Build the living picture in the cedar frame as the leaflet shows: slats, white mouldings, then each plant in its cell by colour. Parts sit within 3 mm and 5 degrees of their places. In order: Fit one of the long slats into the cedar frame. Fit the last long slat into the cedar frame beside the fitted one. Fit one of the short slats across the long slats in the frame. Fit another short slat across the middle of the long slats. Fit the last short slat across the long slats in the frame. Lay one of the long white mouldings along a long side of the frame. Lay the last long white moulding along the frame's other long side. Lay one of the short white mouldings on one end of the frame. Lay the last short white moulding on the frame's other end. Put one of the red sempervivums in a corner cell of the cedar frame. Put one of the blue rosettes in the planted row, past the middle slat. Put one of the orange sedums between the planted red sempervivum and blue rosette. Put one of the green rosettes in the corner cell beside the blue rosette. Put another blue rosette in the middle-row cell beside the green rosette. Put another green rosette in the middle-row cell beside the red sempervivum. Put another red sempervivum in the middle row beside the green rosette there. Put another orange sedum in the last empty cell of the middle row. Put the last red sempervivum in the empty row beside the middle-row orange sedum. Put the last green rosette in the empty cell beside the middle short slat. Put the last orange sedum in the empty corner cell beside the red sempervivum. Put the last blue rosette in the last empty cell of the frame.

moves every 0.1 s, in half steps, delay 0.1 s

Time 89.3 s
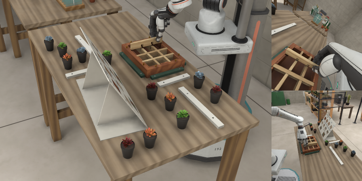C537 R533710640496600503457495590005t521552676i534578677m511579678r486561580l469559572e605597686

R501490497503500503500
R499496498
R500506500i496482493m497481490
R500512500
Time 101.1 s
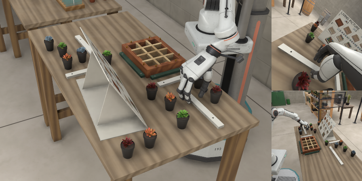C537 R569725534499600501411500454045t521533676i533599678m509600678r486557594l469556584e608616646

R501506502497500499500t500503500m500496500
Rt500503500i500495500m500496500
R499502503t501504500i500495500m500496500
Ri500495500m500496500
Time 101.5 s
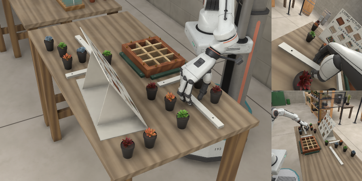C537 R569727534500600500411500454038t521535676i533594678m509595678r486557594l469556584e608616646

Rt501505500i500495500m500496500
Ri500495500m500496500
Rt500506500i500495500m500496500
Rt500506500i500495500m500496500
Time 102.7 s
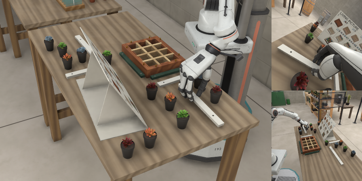C537 R568721535499600500411500454023t521541677i534585678m509586678r486557591l470556582e608614649

R449444565r500500496
R442452574r500501496l500501497
R440456577r500501496l500501497
R441458579
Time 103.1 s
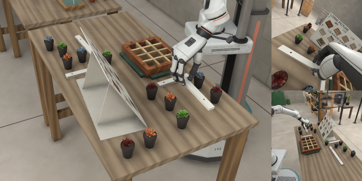C537 R557709547500600500411499454022t521541677i534585679m509585677r486558586l470557578e606606661

R441462579r499501496l500501497
R437470580
R436482582r499501497l500501497
R435490585
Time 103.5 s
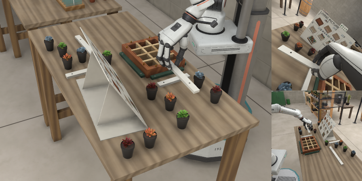C537 R544701564500600500411500454022t521541677i534585679m509585677r486559582l469559574e605600675

R434496583m500492497r500502498
R434498583
R436498582
R435496585
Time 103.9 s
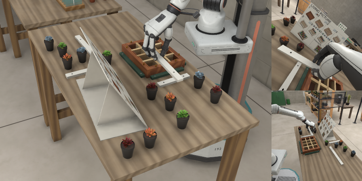C537 R529700581500600500411500454022t521541677i534585679m509585677r486560580l469559572e605597684

R435498585
R437498584
R437498584
R435504585
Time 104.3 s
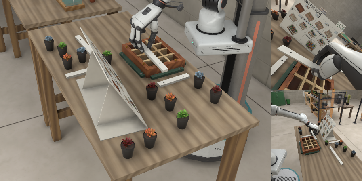C537 R515700599501600500411500454022t521541677i534585679m509585678r486560579l469559572e605596691

R439514579503502501500
R455530559
R474542535
R489538517
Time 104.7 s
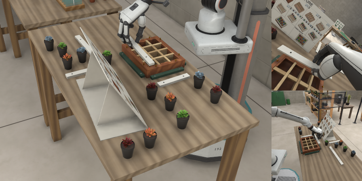C537 R502704614501600500411501454022t521541677i534585679m509585678r486560579l469559572e603596693

R498522507
R501508504
hold
hold
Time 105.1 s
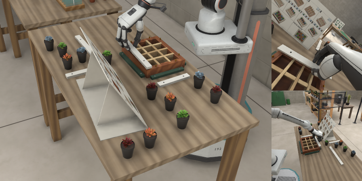C537 R500710616501600500411501454022t521541677i534585679m509585678r486560579l469559572e600597691

R503488501
R503482501
R501490502495500498500
R499506504490500495500
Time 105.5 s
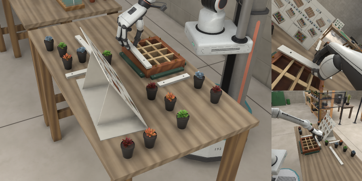C537 R500708616500600501411500454022t521541677i534585679m509585678r486560579l469559572e601597692

R499510504490502497500
R501504502493502498500
Rt502519495i498488496r500501500
hold
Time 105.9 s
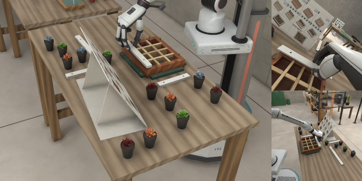C537 R500709616503600495411500455022t521541677i534585679m509585678r486560579l469559572e600597692

R501498504
hold
hold
R501504504497500499500
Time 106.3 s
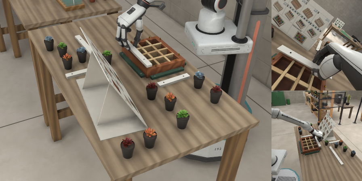C537 R500709616503600494411500455022t521541677i534585679m509585678r486561580l469559572e601597692

R501508504496500499500
R501510504
R501508502497500499500
R501508502
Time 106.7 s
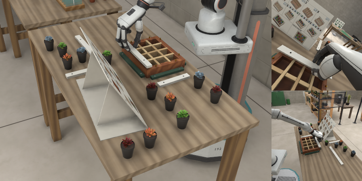C537 R500711616503600492411500455022t521541677i534585679m509585678r486561580l469559572e600597692

R501506502
R501506502
R503508501
R503510501
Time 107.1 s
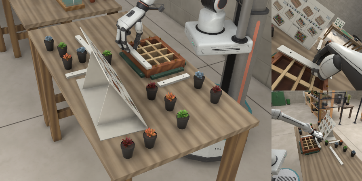C537 R500714616504600492411500455022t521541677i534585679m509585678r486561580l469559572e599597691

R501508502
hold
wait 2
Rt501509498i499494498m500496498
R503496503t499500500i500499500m500499500
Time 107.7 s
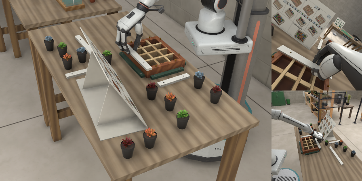C537 R500715616504600492411500455022t521541677i534585679m509585678r486561580l469559572e598597691

Rt500499500i500501500m500501500
R501492502t500499500i500502500m500502500
R499482503t500499500i500502500m500502500
R493468505t500498500i500503500m500503500
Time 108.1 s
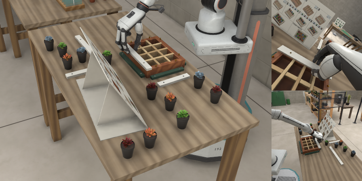C537 R500714616504600492411500455026t520539677i534586679m509587678r486561580l469559572e598597691

R479454514501500502500t501493500i500511500m500509500r500497504l501498504
R461448522503500501500t501489499i500515499m500514500r500496505l500498504
R438460533503498501500t501492499i500513499m500512500r500498509l501497508
R419480542504498501500t500497499m500507500r500499506l500499505
